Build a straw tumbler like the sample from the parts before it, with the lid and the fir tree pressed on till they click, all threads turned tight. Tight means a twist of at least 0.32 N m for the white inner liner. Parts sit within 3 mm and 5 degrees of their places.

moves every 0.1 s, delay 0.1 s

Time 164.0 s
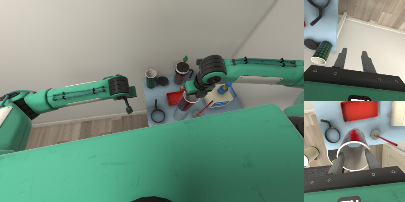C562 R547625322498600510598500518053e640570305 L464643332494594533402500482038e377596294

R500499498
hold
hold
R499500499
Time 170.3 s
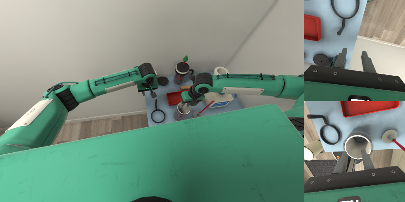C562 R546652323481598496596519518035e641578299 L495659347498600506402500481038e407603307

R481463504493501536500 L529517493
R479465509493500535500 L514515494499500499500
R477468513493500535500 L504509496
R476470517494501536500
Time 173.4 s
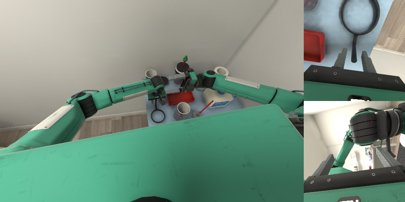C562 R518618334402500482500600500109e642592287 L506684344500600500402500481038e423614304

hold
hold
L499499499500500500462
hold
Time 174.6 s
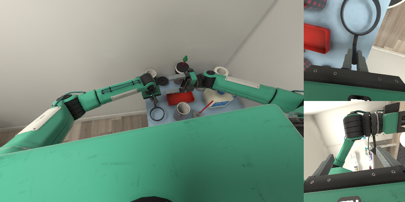C562 R518618334402500482500600500109e641592287 L499671345527596505405527482012e402613298

L475460502506500466500
L478458502506500465500
L481457503506500465500
L482455503507500465500
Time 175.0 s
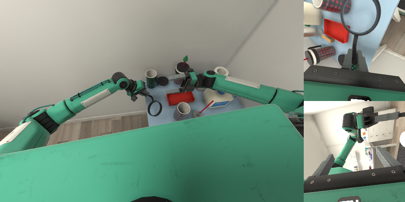C562 R518618334402500482500600500109e642592288 L491656346564576512426565486012e385615284

L483451504507500465500
L485448505507500465500
L491445506507500466500
L497445506506499468500
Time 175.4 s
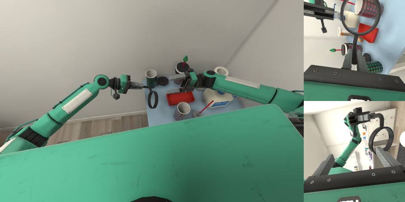C562 R518618334402500482500600500109e642592288 L485636348592535517466594494012e375620268

L504453506505499474500
L510468504503500482500e522518497
L510483502502500489500e516510502
L505493501e508505502
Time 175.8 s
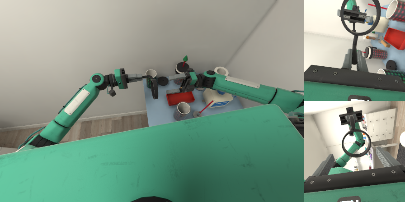C562 R518618334402500482500600500109e642592288 L487618350598501518499600500012e383629262

hold
hold
hold
R491499497e495509501
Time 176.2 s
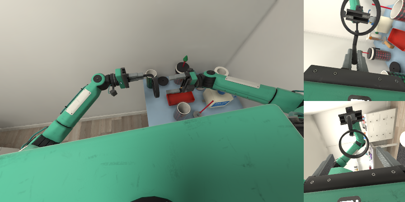C562 R518618334402500482500600500109e642592288 L487618351598500518500600500012e384630262

R483499496e491517501
R476499494e486524500
R473499494e484527500
R475499494e484526500
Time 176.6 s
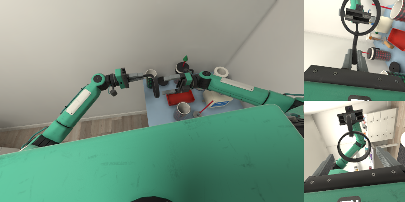C562 R511619333402500482500600500109e639598288 L487618351598500518500600500012e384630262

R478499495e485522500
R482498495e487517501
R486499496e489513501
R492499497
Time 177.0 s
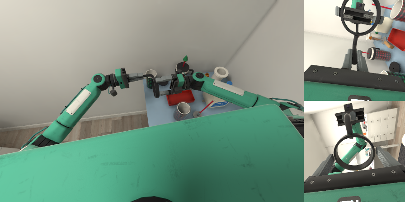C562 R502618331402500482500600500109e632608288 L487618351598500518500600500012e384630262

hold
hold
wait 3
R500500499
hold
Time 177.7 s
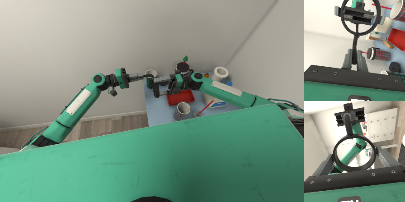C562 R501618331402500482500600500109e631609288 L487618351598500518500600500012e384630262

R500500499
hold
hold
R500499498500500500460
R500499498500500500460
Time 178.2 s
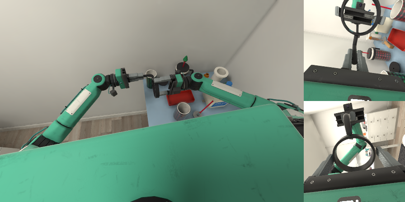C562 R501619331402500482500600500101e631609287 L487619351598500518500600500012e384630262

R500499499500500500490
R500499499500500500490
R499499499500500500490
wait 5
R500499499 L499499498500500500540
R501499499 L499499498500500500540
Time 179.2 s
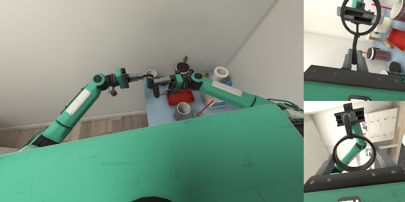C562 R501618331402500482500600500101e631609287 L487618351598500518500600500012e384630262

L498499499500500500540
R502500499500500499500 L497499498500500500540
R510501501499500496500 L489499497500500500540
R518503502498501492500 L479499495500500500525
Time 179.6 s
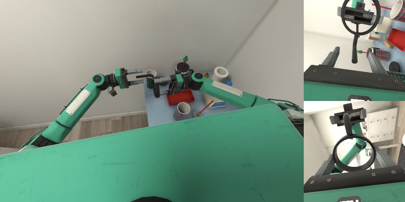C562 R502619331402500482500600500101e632609287 L487618350598500518500600500085e384629262

R526510502495502483500 L471499493
R530518501493504474500 L469501490
R529523500492505468500 L477509483
R526526497491507467500 L490518476497500499500
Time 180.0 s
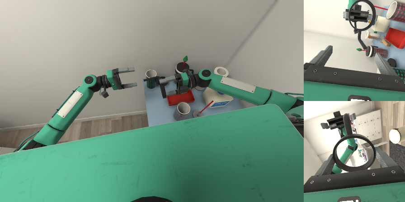C562 R512623332404522484524597492101e640594288 L476619348598501519500600500110e378628256

R525527495491509467500 L503528470489500498500
R525526493493510468500 L513535466482499498500
R526524491494512468500 L521539466476498498500e498504480
R526521489495514468500 L526540470472497498500
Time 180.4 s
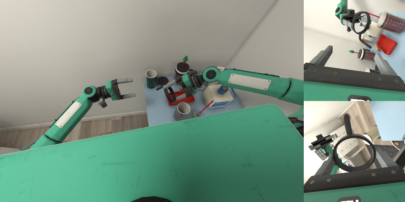C562 R524636330426567491567570474101e645578293 L477632335598502519502598481110e376630243

R527519489496515469500 L530539473470497497500
R529517489498516469500 L534538476469497496500
R531517488500517469500 L537538479467496496500
R531518489501517470500 L539537482467495497500
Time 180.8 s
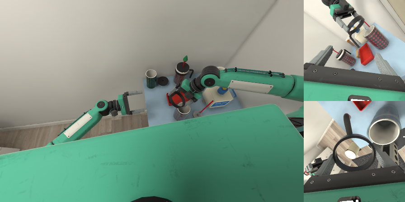C562 R536644326462592499582533454101e643578296 L491649324597506522508580440110e380634240

R527522492502516472500 L540536486467495497500e516508514
R521526495503515474500 L542534488468495496500e519509517
R513524498503511481500 L543533491469494496500e524510519
R506517499502506489500 L544531494471494496500e528510520
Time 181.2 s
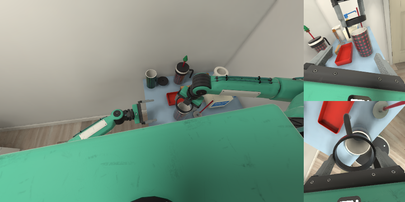C562 R546653324497600506578507437101e638584301 L506662319596512524516547413110e386637244

R502509498 L546528496474495496500e532510521
L544524499478495497500
L534516501484496498500
L522510502490497499500
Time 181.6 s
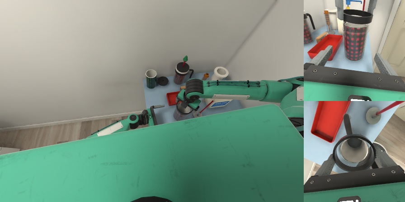C562 R548658323507599508574500433101e634589303 L525675318595516527525509404110e399641252

L510504501
L502500500499500500500
L499499499
hold
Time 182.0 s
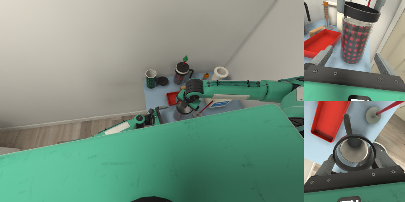C562 R548658323507599508574500433101e634589303 L532678319595517527528500404110e404642255

hold
R499501499
R498503498500501499500
R498505498
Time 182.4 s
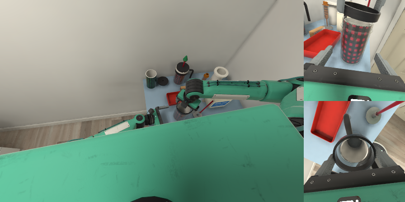C562 R548658323507599508574500433101e634589303 L532678319595518527528500404110e404642255

R498505498
R500504499
R501501500
R501500501499499501500
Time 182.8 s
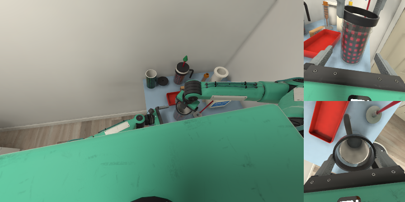C562 R548660323507599508574500433101e634590303 L532678319595518527528500404110e404642255

R500501500497500502500e503494501
R500502500496500503500
R500502499497500503500
R499502499497500503500
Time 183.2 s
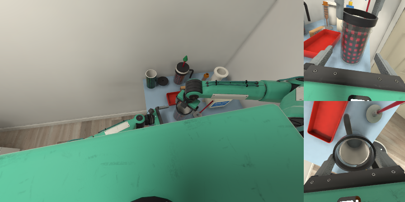C562 R548661324505600504574499433101e635588303 L532678319595518527528500404110e404642255

R499503498497500503500
R499504498498500502500
R499505498
R499505498
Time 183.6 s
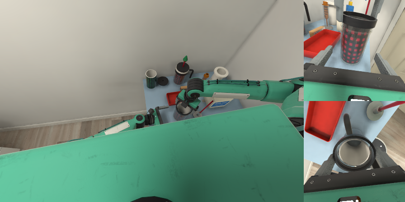C562 R548663324500600500574500433101e636588302 L532678319595518527528500404110e404642255

R499505498
R499504499
hold
R500500499
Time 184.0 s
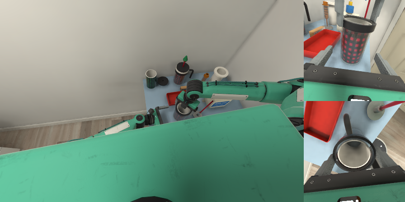C562 R548665323500600500574500433101e635589302 L532678319595518527528500404110e404642255

hold
hold
R500499499500500500510
hold
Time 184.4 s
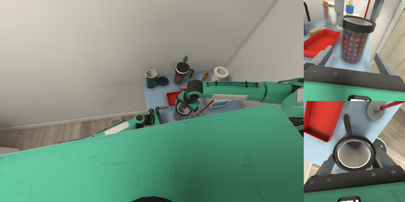C562 R548665324500600500574500433102e635589302 L532678319595518527528500404110e404642255

R499498499
R499496499
R499489499
R500482500
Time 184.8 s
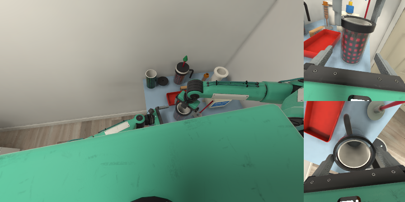C562 R548664323500600500574500433110e636588302 L532678319595518527528500404110e404642255

R502479503500497500500
R506481510500492500500
R514483521500485500500
R522485531500478500500
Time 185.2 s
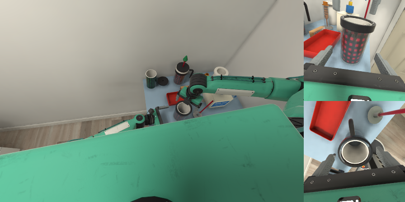C562 R550656327500600500580500439110e637585302 L532678319595518527528500404110e404642255

R528487537500473500500
R530489539499469500500
R530491538500467500500
R530492537500466500500
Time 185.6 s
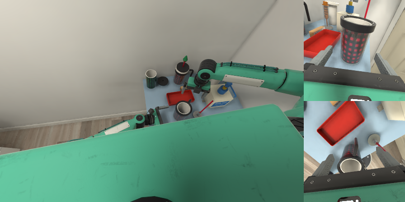C562 R562652343500600499597500476110e641577300 L532678319595518527528500404110e404642255

R530492535500465500500
R530493533500466500500e502489501
R530494532501466500500
R530495531501466500500
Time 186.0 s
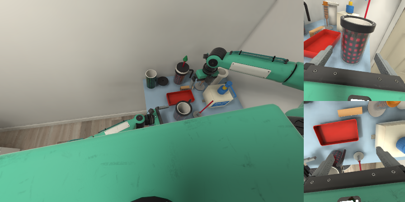C562 R577649360500600499595500532110e643571299 L531678319595518527528500404110e404642255

R530495530500466500500
R530495529500466500500
R532496529500465500500
R533496528501466500500
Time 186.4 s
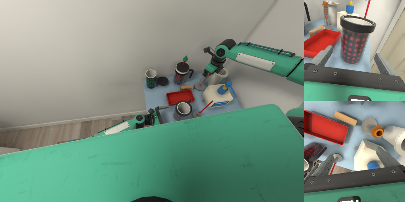C562 R590648373500600499568501573110e643569299 L531678319595518527528500404110e404642255

R535497529501466500500
R536498528500466500500
R539499528500466499500e494499510
R542501527501467500500e494499510
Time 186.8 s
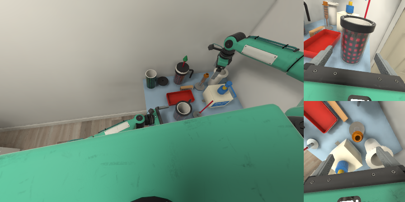C562 R604647384500600499531501595110e642569301 L531678319595518527528500404110e404642255

R543504523501470500500
R540507517501474500500
R529510511501481499500
R516510504501488499500
